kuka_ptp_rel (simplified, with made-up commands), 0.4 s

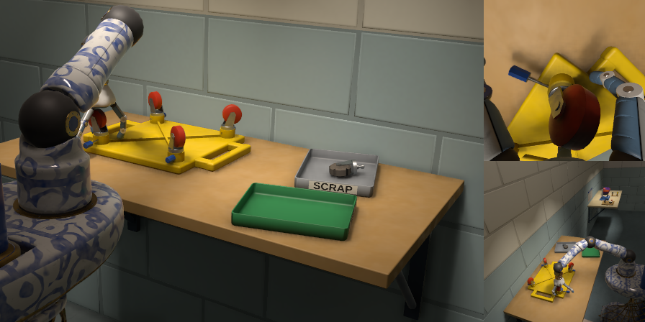R joints -3 62 50 70 -49 66 54, 585 281 48, 5 1 -100, 100 0 5, 126, tips 0 -112 126, 45 26 146, -43 25 147. Torso joints 589. Base. Camera -862 -819 595, 86 39 -33, 42 -91 3

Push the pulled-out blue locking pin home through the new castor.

PTP_REL {A1 -0.08, A2 0.06, A3 -0.04, A4 -0.05, A5 -0.01, A6 -0.02, A7 0.03}
GRIP(96.9)
SET_thumb({thumb_x 0.0, thumb_y 20.2, thumb_z 15.2})
SET_index({index_x -12.5, index_y -7.7, index_z 1.0})
SET_middle({middle_x 13.1, middle_y -7.5, middle_z 1.0})
